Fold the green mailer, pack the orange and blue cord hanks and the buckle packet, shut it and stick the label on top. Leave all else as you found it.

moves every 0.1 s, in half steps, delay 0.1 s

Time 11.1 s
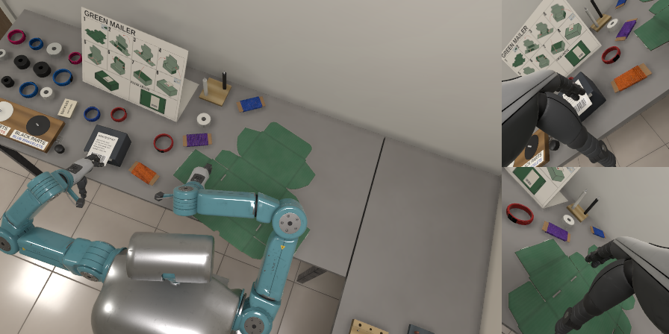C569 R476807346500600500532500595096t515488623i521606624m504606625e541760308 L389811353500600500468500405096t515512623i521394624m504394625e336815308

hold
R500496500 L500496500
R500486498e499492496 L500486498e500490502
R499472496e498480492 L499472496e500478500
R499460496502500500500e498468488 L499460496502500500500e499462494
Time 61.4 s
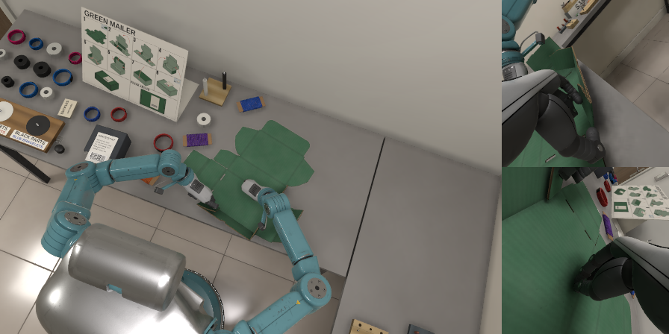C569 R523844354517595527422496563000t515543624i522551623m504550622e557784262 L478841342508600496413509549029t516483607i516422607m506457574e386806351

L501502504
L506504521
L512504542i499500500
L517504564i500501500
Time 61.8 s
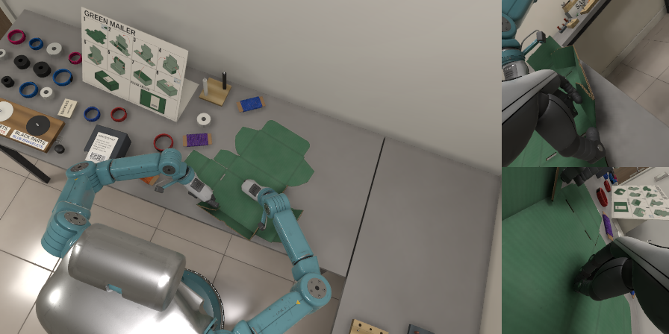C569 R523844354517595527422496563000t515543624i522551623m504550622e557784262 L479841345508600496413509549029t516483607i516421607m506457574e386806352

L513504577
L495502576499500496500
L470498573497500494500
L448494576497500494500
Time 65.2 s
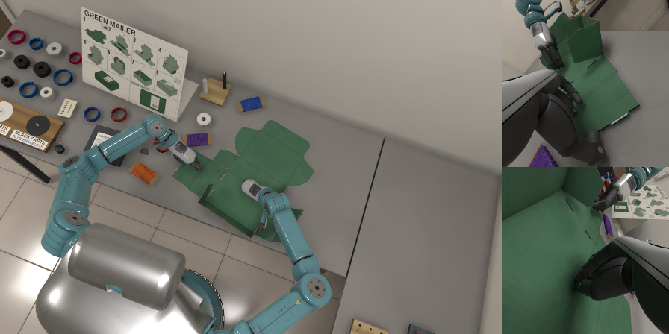C569 R523844354517595527422496563000t515543624i522551623m504550622e557784262 L464847379512599494414514548031t516486608i516422607m506457574e383801355

L493494507
L492504510t500497498
L495518507
L504522501t500501500
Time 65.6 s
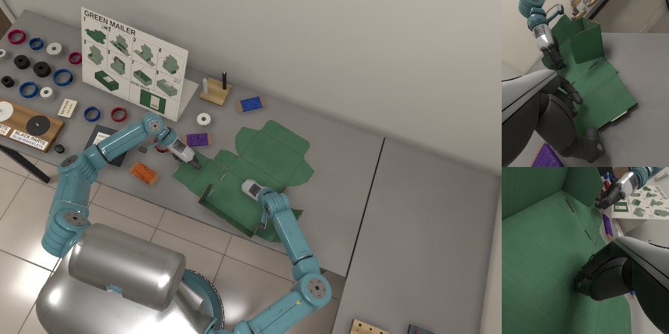C569 R523844354517595527422496563000t515543624i522551623m504550622e557784262 L462846380512599493414514549028t516482606i516422607m506457574e382800355

L513514495
L513504493
L511500496
L509494496
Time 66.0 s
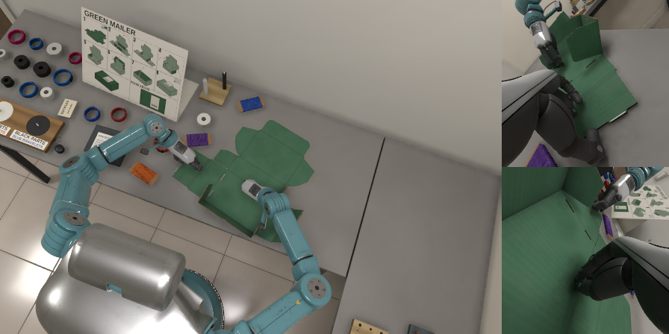C569 R523844354517595527422496563000t515543624i522551623m504550622e557784262 L464848380512599494414514548030t516485607i516422607m506457574e383801355

L509482496
L511468494
L515458493t500497499
L520450488
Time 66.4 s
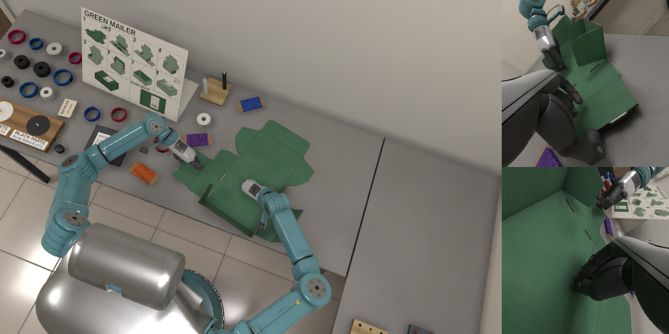C569 R523844354517595527422496563000t515543624i522551623m504550622e557784262 L464843379512599494414514549031t516486607i516422607m506457574e383800356

L529442482
L540440476t500497499
L551442470497500496500t500497499
L555448467495500493500t500499499
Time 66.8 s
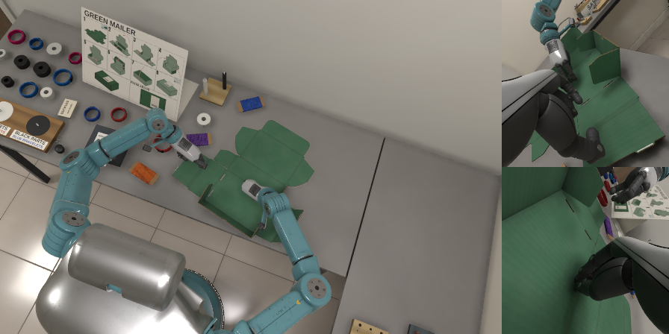C569 R523844354517595527422496563000t515543624i522551623m504550622e557784262 L470831375513599493414514549028t516483607i516422607m506457574e384798358

L556454464491500487500t500501500
L560462462488500482500e524506499
L562468463488500478500
L560476464487500476500
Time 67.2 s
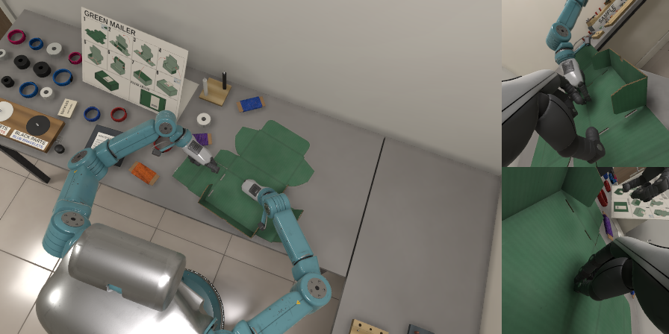C569 R523844354517595527422496563000t515543624i522551623m504550622e557784262 L482821366522597487416526547029t516483607i516422607m506457574e390798359

L558486464485500474500
L555494467484500472500
L553502469485500474500
L547508470488500478500
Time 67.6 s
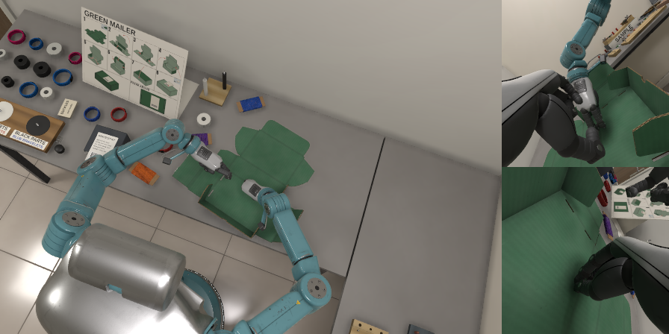C569 R523844354517595527422496563000t515543624i522551623m504550622e557784262 L495818358540589478422546544029t516483607i516422607m506457574e396803355

L542512475490500482500
L529512484493498487500
hold
L497500505500500500500
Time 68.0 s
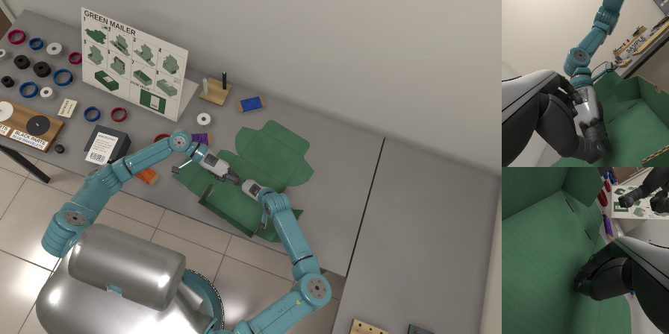C569 R523844354517595527422496563000t515543624i522551623m504550622e557784262 L502819353550582473428557540029t516483607i516422607m506457574e400809350

L479492518504500507500
L459486532507500515500
L441478544511500522500
L435476552513502524500
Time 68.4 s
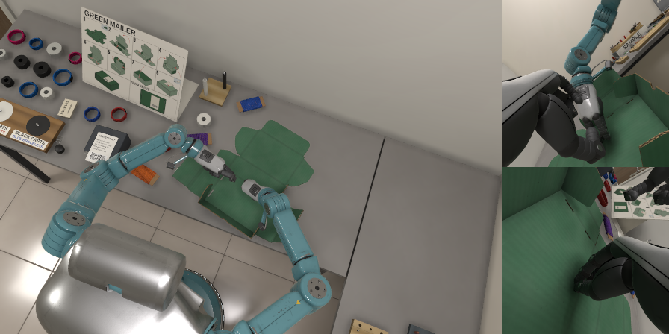C569 R523844354517595527422496563000t515543624i522551623m504550622e557784262 L496817357544586476424550542029t516483607i516422607m506457574e397807352

L441478554513502524500
L463486558513500524500
L491496567511500522500
L515506577511500522500
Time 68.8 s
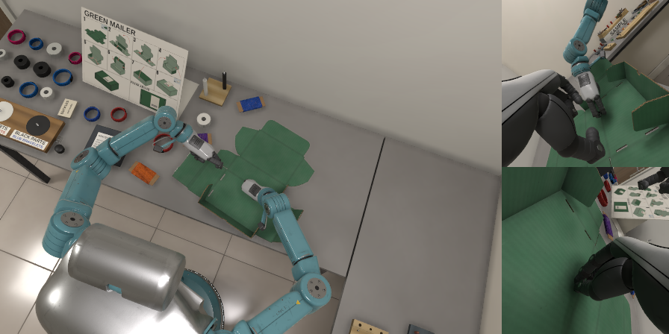C569 R523844354517595527422496563000t515543624i522551623m504550622e557784262 L485813369529595484418533546029t516483607i516422607m506457574e393798359

L531510584512500522500
L532520577512500518500
L526532560509500515500
L518554539506500509500
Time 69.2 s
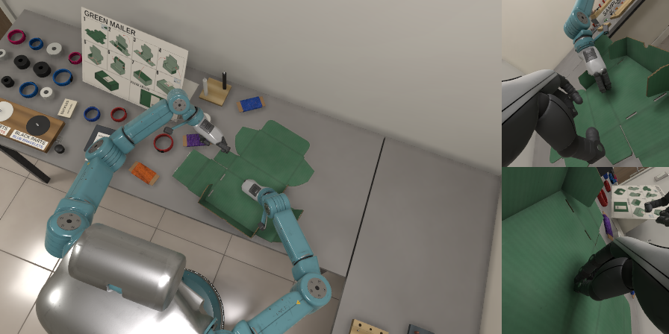C569 R523844354517595527422496563000t515543624i522551623m504550622e557784262 L489816385515598491414518548029t516483607i516422607m506457574e406789364

L512576520
L508594509500498502500
L507600503
L507592503
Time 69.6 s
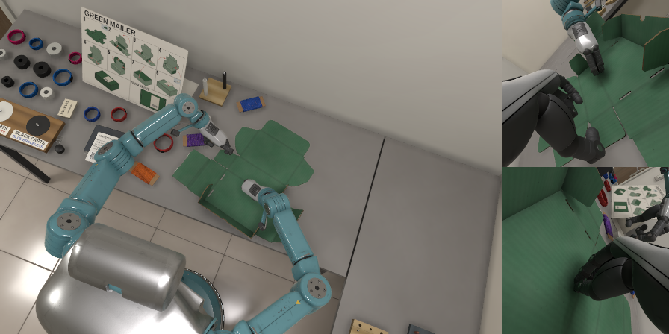C569 R523844354517595527422496563000t515543624i522551623m504550622e557784262 L491832388512599493414514548029t516483607i516422607m506457574e412791363

L504572501
L503544504
L503522504
hold
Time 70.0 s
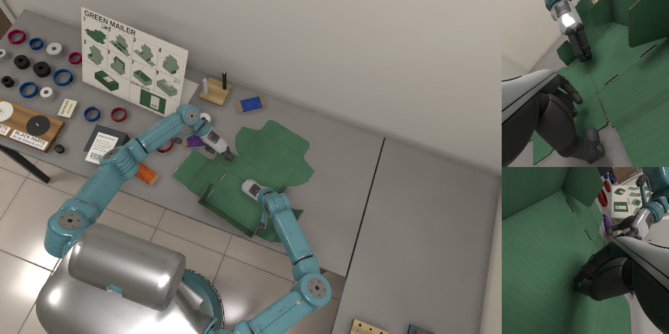C569 R523844354517595527422496563000t515543624i522551623m504550622e557784262 L492844388512599493414514548029t516483607i516422607m506457574e415795360

L502502502
hold
hold
L502514502500500500500
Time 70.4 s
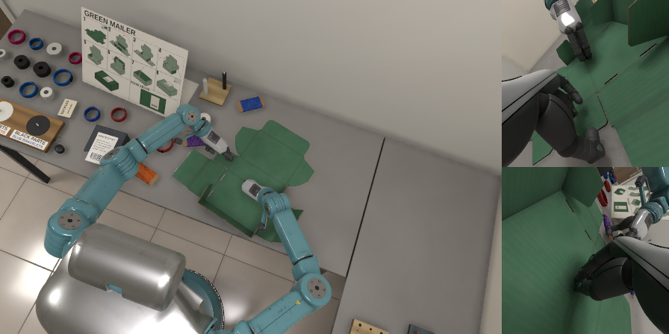C569 R523844354517595527422496563000t515543624i522551623m504550622e557784262 L492844388512599493414514548029t516483607i516422607m506457574e415795359

L504524501
L506524501
L508516498
L511508496
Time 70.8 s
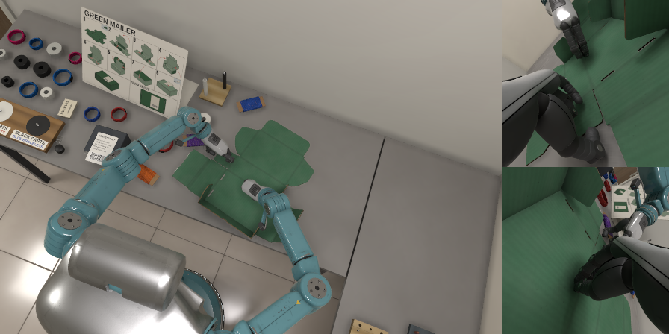C569 R523844354517595527422496563000t515543624i522551623m504550622e557784262 L493848388512599493414514548029t516483607i516422607m506457574e416796359

L515504493
L513494495
L511482496
Rt500500499i499498499 L515464493497500496500e492490510
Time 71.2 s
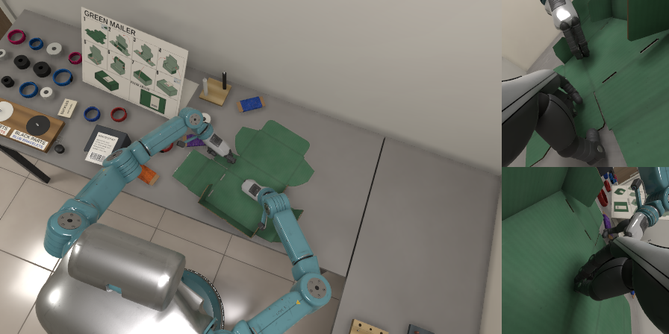C569 R523844354517595527422496563000t515543624i522551623m504550622e557784262 L494847387512599494413513548030t516485607i516422607m506457574e417796358

Rt501500498i498497499 L522452489
Rt502500497i498496499 L537446481497500494500t500497499
Rt503501497i498495499 L552450473495502493500
Rt506505498i500496500 L562462465491502487500t501496499
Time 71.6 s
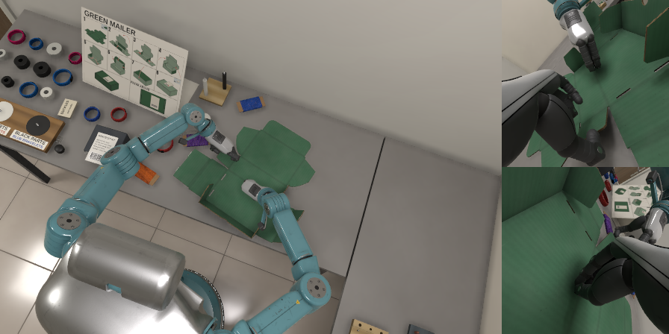C569 R523844354517595527422496563000t513540623i520548622m504550622e557784262 L498837385515599493414517548031t515485607i516422607m506457574e416794360

Rt508510498i501499501 L568480460488500482500t501497499
Ri503503501 L565506459488500480500
Rt506511498i503506502 L556528464491500485500
Ri504507501 L546542473498500500500
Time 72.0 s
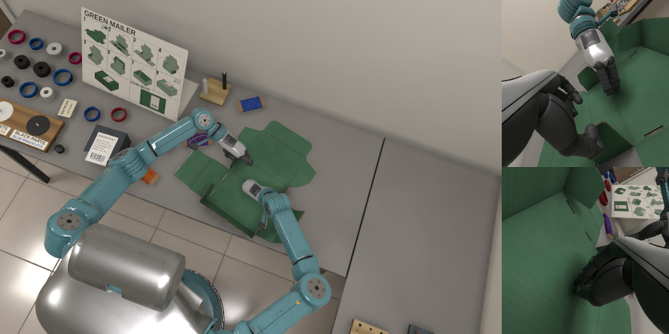C569 R524844354518595528422496563000t515540623i521548623m504550622e557784262 L511831376526596486417529547025t517480606i516422607m506457574e422794358

Ri503507501 L539538478507500513500t499502500
Ri501507501 L529540484512500522500t499502500
Ri498505502 L522544488513500524500
Ri497500502 L515540493512500520500
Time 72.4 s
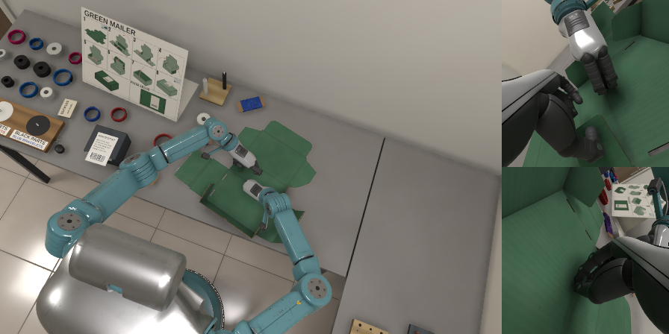C569 R524844354518595527422497563000t515543623i523552622m504550622e557784262 L518840372516598491414518548028t516483606i516422607m506457574e431794354

Ri497493500 L509536496509500517500t500502500
Ri498491498 L504522501
L503510504501500504500
Lt500501500
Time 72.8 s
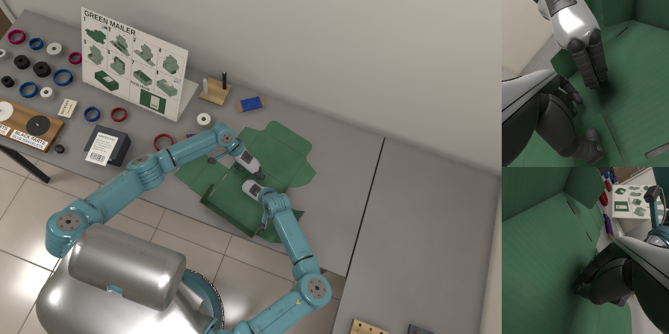C569 R524844354517595527422496563000t513541623i519548623m504550622e557784262 L519846371506600497413507549029t516484607i516422607m506457574e437791352

Rt506509497i503502500
Rt507509497
Rt508508497 L500500502
Rt507507498i502500501 L493484505497500494500
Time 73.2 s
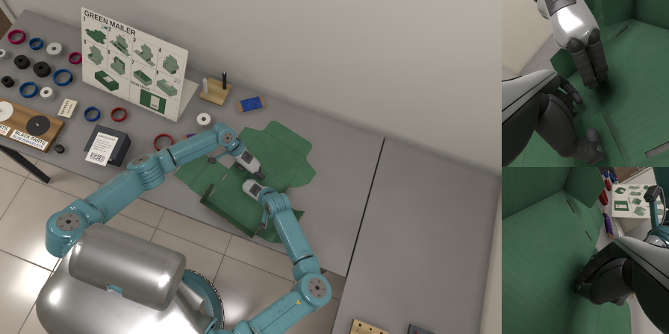C569 R524844355518595527422496563000t515541623i521550622m504550622e557784262 L519846371506600497413507549030t516484607i516422607m506457574e437791352

Rt507507498 L484464511494500489500
Rt507507498i500499501 L472446522494500489500
Ri499500501 L461434530494500491500
Ri498500501 L450438534497500496500t500499500
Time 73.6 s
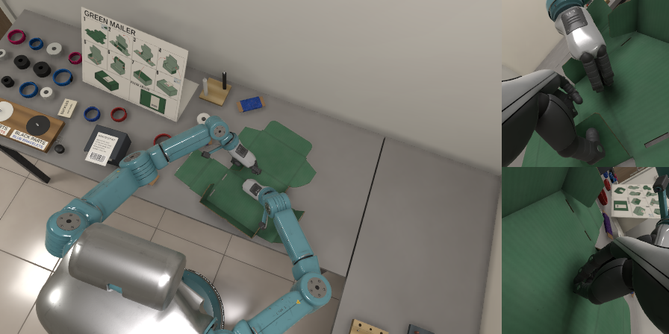C569 R524844355518595528422496563000t516541623i522549623m504550622e557784262 L515837374512599493414514548030t516484607i516422607m506457574e431792355

L439450534500500502500e445486531
L427470531
Rt505509497i501502500 L416490527
Ri501504499 L405506523
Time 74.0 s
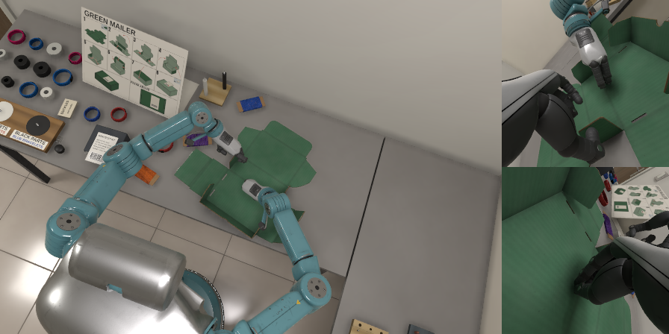C569 R524844354517595528422496563000t514540623i520548623m504550622e557784262 L501827380513599494414514548029t516483607i516422607m506457574e418791361

Ri502506500 L400510520
L398518512
Rt506506498i501502501 L400524501
Ri500497501 L403530493
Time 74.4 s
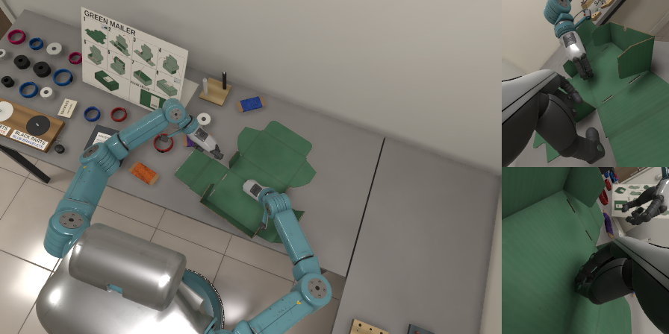C569 R524844354518595527422496563000t515543623i522552622m504550622e557784262 L480830383513599494414514548029t516483607i516422607m506457574e400794362

Rt506506498i498491498 L413534491
Rt507506498i498491498 L433542491
Ri499491498 L458548494
L481550498e484508491
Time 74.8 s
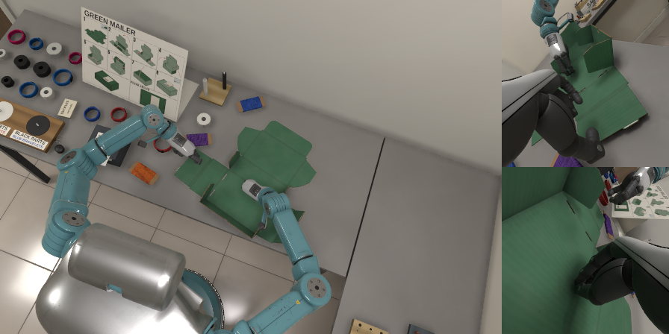C569 R524844354517595527422496563000t513541623i520548622m504550622e557784262 L463837381513599494414514548029t516483607i516422607m506457574e382797358

L496548501
Rt505509497i500505500 L502530502
Rt506509497i500509501 L504514501
Ri499509501 L502504502
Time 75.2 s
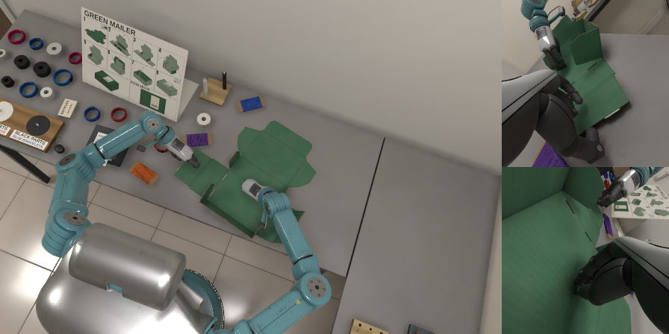C569 R524844355517595527422496563000t514540623i521548622m504550622e557784262 L462844381513599493414514548029t516483607i516422607m506457574e381799356

Rt507507498i500509502
Rt508506498i500507503
Rt509506499i500502503
hold
Rt506507499i501497501 L498502502
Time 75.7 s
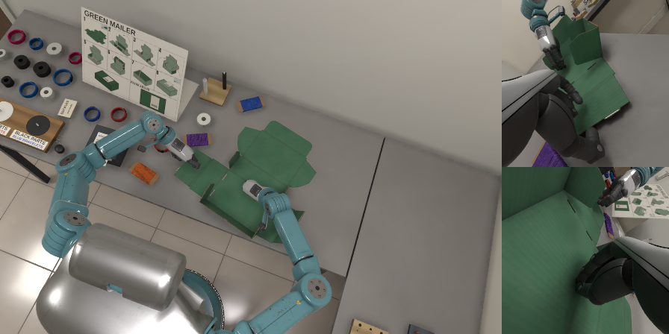C569 R524844354518595527422496563000t514542622i520551622m504551622e557784262 L462845381513599493414514548029t516483607i516422607m506457574e381799356

Ri501498501
Rt507507498i501498501
Rt508507498
Rt507508497i500500501
Rt505508497i500502500
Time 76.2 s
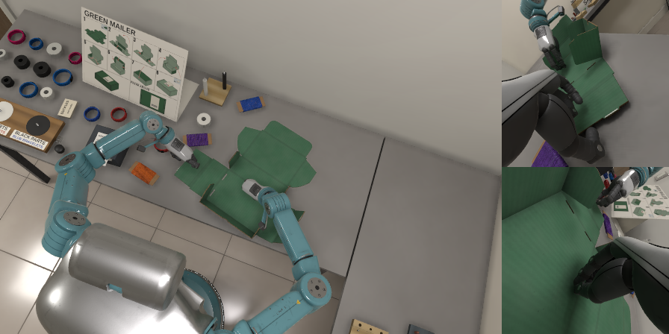C569 R524844355517595528422496563000t515541624i521548623m504550622e557784262 L461845381512599493414514548029t516483607i516422607m506457574e381799356

Ri499504500 L507506503
Rt505509497i499508501 L515514505500502500500
Ri498507500 L517518505500504502500
Rt507507498i499506501 L513516502
Rt508506498i500504502 L508512500500500500500
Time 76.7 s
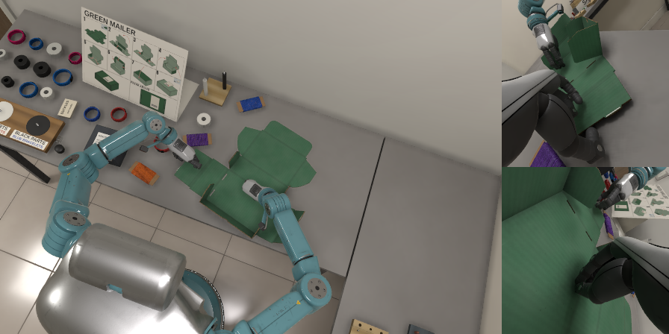C569 R524844354517595527422496563000t513543623i520551622m504551622e557784262 L463847381512599493414514550029t516483607i516422607m506457574e384800356

Rt509505498i501497501 L506508499
Rt510505499i501491499 L507506496
Rt511506498i501491498 L511504494
L513504493
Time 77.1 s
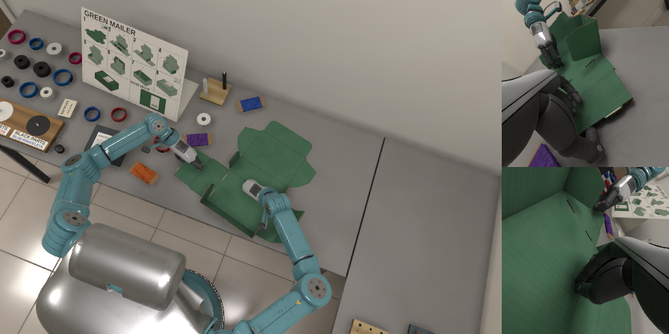C569 R524844354518595528422496563000t514541623i520550623m504551622e557784262 L465848380512599494414514550029t516483607i516422607m506457574e384800356

L513504493
L513502493
Rt504509497i498501500 L511500494
Ri498502500 L511496494
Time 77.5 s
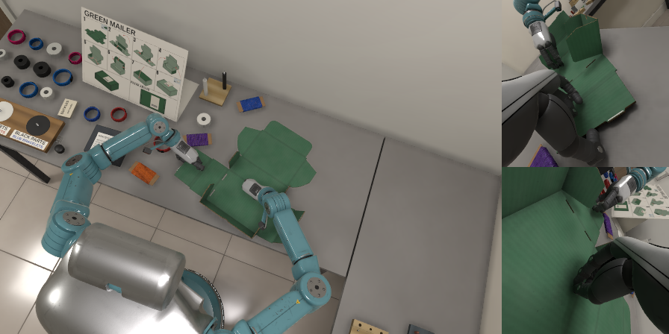C569 R524844355518594528422496563000t515540623i522548623m504550622e557784262 L466848380512599494414513549031t516485607i516422607m506457574e385801356

Ri498503500 L509492494t501497499
Rt506508497i497503501 L509490496
Rt508508498i499503502 L509488496t500496498
Rt509507498 L511488496t500496498
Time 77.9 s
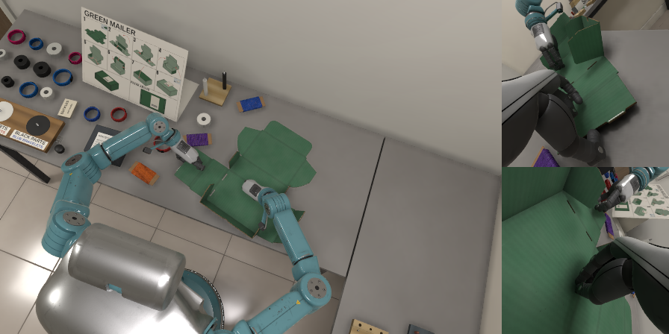C569 R524844354518595527422497563000t513542623i520550622m504551622e557784262 L466846380512599494414513550031t516486608i516422607m506457574e385800356

L511488494t500496498
L509490494
hold
Lt499499499
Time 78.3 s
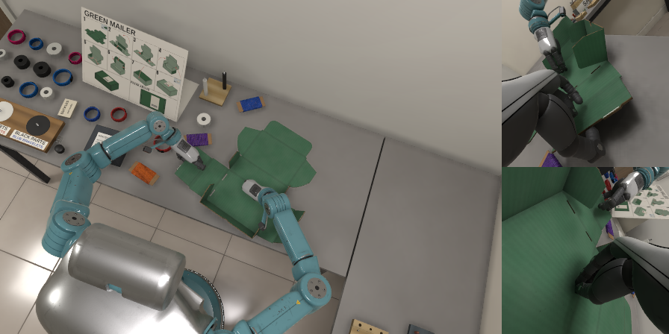C569 R524844354517595527422496563000t513542623i519550622m504551622e557784262 L467843378512599493414514550027t517482606i516422607m506457574e385800357

hold
L503502504t499501500
hold
L502500502t500502500
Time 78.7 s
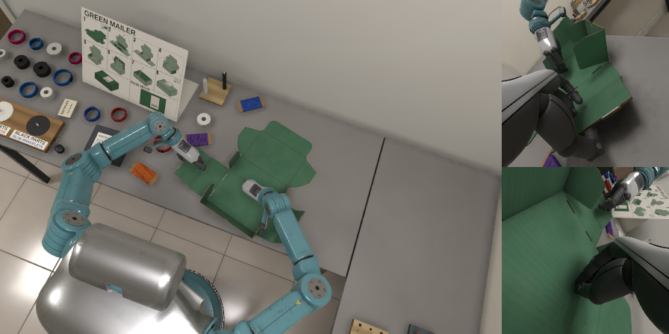C569 R524844354517595527422496563000t513542623i519550622m504551622e557784262 L467843379512599493414514550027t516481606i516422607m506457574e385800357

L509488496
L518474488t500502500
L524456485
L528444484
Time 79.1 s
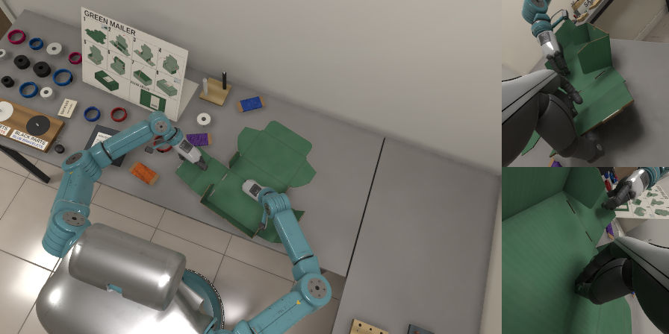C569 R524844354517595527422496563000t513541623i519550622m504551622e557784262 L469839377512599493414514550028t516483606i516422607m506457574e385799357

L535440479498498498500t500501500
L544442473495500495500
L551450468494500489500
L556456464491500483500
